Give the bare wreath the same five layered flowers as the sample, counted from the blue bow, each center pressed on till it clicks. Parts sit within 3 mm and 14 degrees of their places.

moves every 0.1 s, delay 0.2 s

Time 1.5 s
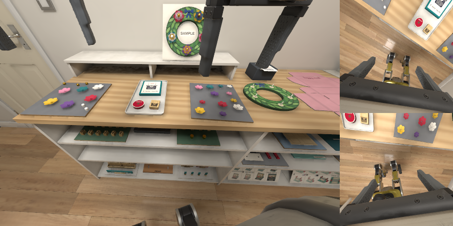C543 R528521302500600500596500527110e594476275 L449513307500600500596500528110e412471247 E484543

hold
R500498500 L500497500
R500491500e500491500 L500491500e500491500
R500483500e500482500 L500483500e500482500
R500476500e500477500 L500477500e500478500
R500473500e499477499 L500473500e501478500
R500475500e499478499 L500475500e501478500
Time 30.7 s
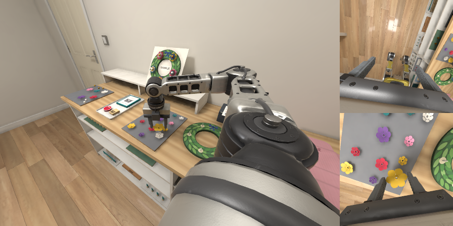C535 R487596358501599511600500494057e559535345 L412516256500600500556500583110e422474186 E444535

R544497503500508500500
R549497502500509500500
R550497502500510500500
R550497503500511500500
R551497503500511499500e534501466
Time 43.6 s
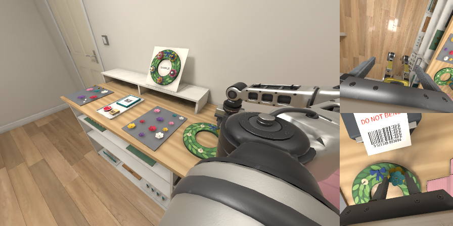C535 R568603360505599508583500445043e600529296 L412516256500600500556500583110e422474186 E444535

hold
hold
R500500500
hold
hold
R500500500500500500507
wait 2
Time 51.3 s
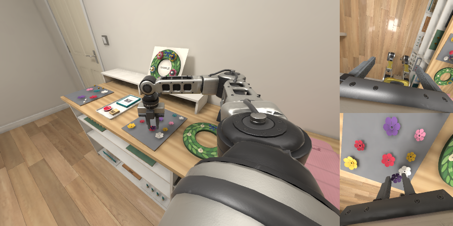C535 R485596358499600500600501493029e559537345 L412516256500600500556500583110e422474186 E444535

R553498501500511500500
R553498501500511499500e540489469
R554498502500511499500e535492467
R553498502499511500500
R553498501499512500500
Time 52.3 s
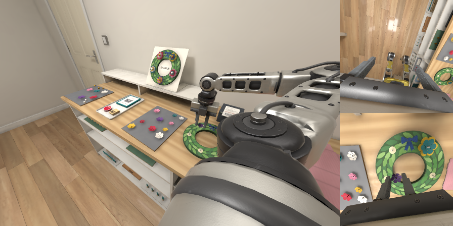C535 R543594359499600500588500453029e595525308 L412516256500600500556500583110e422474186 E444535

R547506501500507499500
R534511501
R520514501
R509510501500501500500
hold
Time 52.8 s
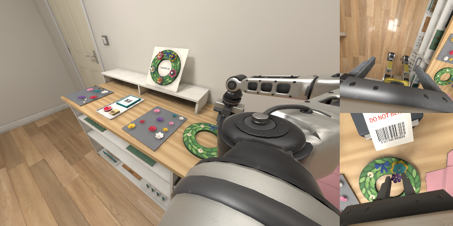C535 R566598360499600500582500443029e599524298 L412516256500600500556500583110e422474186 E444535

hold
hold
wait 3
R499504499
R499508499
R500509499e500505501
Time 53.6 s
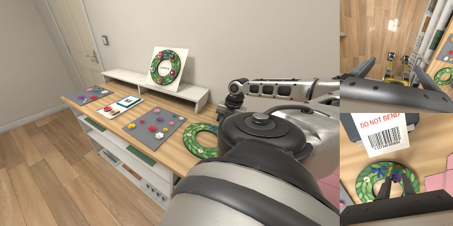C535 R567599360499600500582500443029e599524298 L412516256500600500556500583110e422474186 E444535

R500508500e500505501
R500508500e500503501
R500507500e500501501
R500504500e500502501
hold
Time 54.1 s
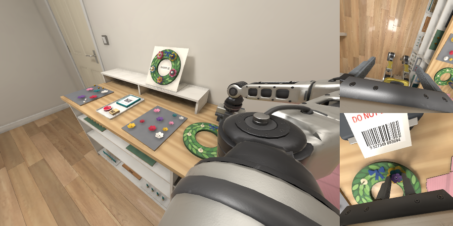C535 R567604360499600500582500443029e599526299 L412515256500600500556500583110e422474186 E444535

hold
hold
R500500500
hold
hold
R500500500500500500507
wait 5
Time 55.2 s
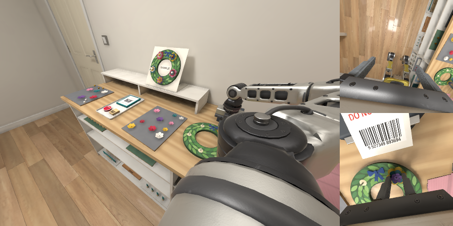C535 R567604360499600500582500443035e599526299 L412516256500600500556500583110e422474186 E444535

hold
hold
R500491500
R498480501500499500497
R489473505500498500500
R478472511500496500497
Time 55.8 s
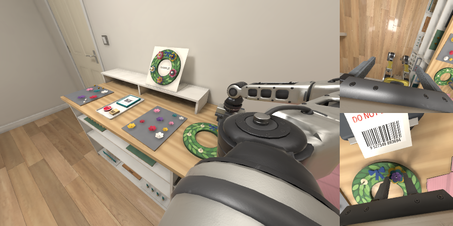C535 R567600360499600500582501443033e599525298 L412516256500600500556500583110e422474186 E444535

R469474516500492499500
R465476518500489499497
R464479518500487500500e487505530
R467483516500487500497e487508528
R474487513500489500500
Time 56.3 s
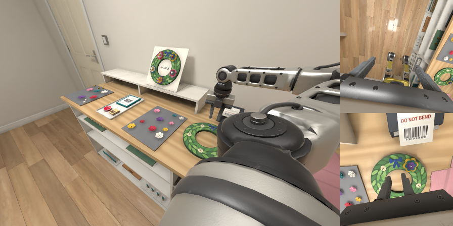C535 R551587368500600500590500457027e594524310 L412516256500600500556500583110e422474186 E444535

R482491509500492500500
R491495505
hold
R500500500
hold
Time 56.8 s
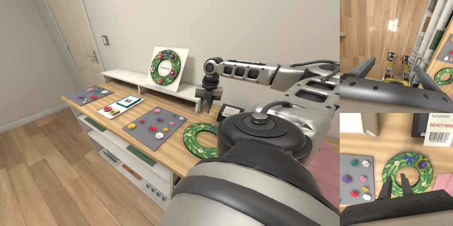C535 R543583372500600500595500468024e590526318 L412516256500600500556500583110e422474186 E444535

hold
B503500500
B507500500
B512500500
B517500500
B523500500
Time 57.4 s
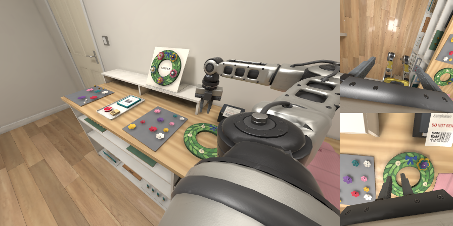C535 R543583372500600500595500468024e590526318 L412516256500600500556500583110e422474186 E444535

B528500500
B532500500
B536500500
B540500500
B545500500
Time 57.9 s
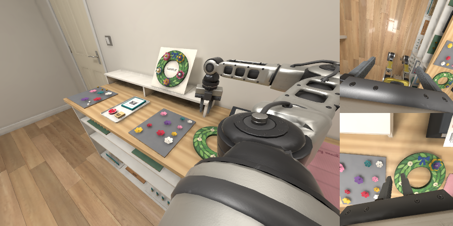C535 R543583372500600500595500468024e590526318 L412516256500600500556500583110e422474186 E444535

B549500500
B553500500
B556500500
B559500500
B562500500
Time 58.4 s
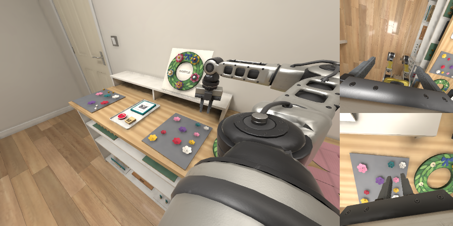C535 R543583372500600500595500468024e590526318 L412516256500600500556500583110e422474186 E444535

B565500500
B568500500
B570500500
B571500500
B572500500
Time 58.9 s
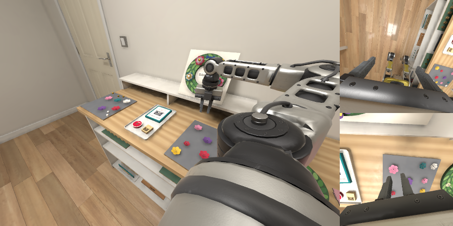C535 R543583372500600500595500468024e593526315 L412516256500600500556500583110e425474184 E444535

B574500500
B575500500
B576500500
B576500500
B575500500
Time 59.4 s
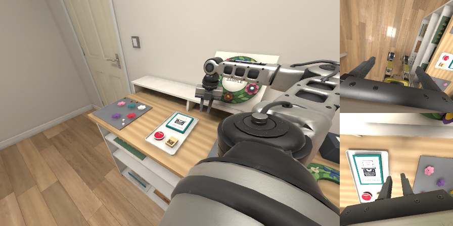C535 R543583372500600500595500468024e590526318 L412516256500600500556500583110e422474186 E444535

B574500500
B574500500
B573500500
B571500500
B569500500
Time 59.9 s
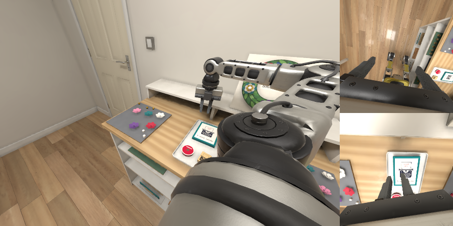C535 R543583372500600500595500468024e590526317 L412516256500600500556500583110e422474186 E444535

B567500500
B564500500
B561500500
B558500500
B555500500
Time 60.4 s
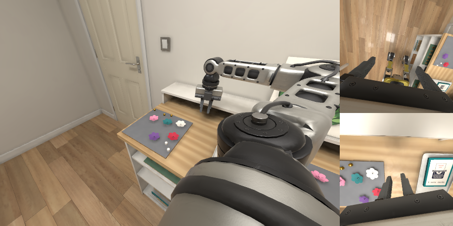C535 R543583372500600500595500468024e590526317 L412516256500600500556500583110e422474186 E444535

B552500501
B548500501
B544500500
B539500499
B535500500
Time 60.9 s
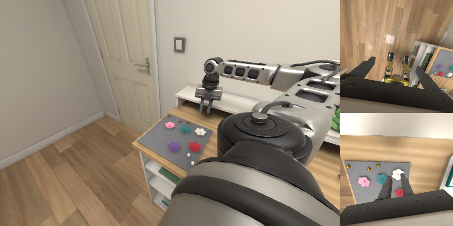C535 R543583372500600500595500468024e590526317 L412516256500600500556500583110e422474186 E444535

B530500500
B525500500
B521500500
B516500500
B511500500
